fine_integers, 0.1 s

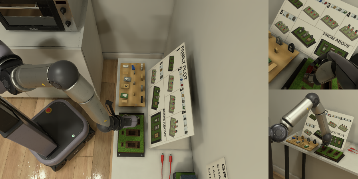R 312 -520 49, 32 26 -91, 64 -77 1, 15, tips 13 21 104, 12 58 105, 5 38 53, -9 35 47. Base. Camera 65 -764 1065, 32 30 -90, 68 -74 0
31210,-51980,4888,-27703,-9962,-6039,1470,1258,2079,10436,1232,5846,10533,510,3772,5288,-891,3549,4681,0,0,0

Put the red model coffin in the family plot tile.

30336,-52874,4120,-27576,-9905,-6337,8,1374,3246,10130,1430,4761,10232,512,3775,5280,-895,3552,4672,0,6,1
